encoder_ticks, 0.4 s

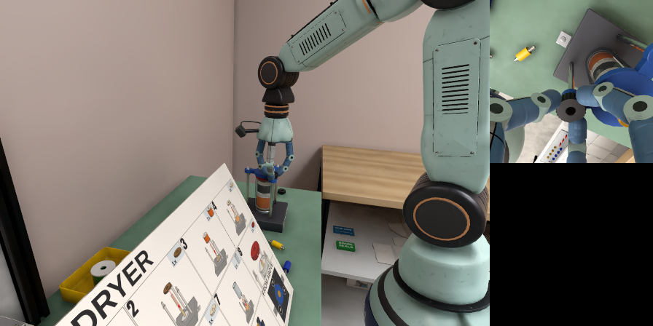R joints 25 -5 119 5 58 62, 309 -143 170, -1 0 -100, 0 -100 0, 21, tips 0 -19 146, 18 3 145, -12 14 146. Torso joints 223. Base. Camera 203 543 448, 24 -91 -35, -96 -27 3
2335,1991,3401,2105,2704,2759,21,0,-19,146,18,3,145,-12,14,146,223,0,0,2048

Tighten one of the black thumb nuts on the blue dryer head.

2337,1991,3401,2106,2705,2775,9,0,-20,146,19,4,145,-13,14,146,223,0,0,2048
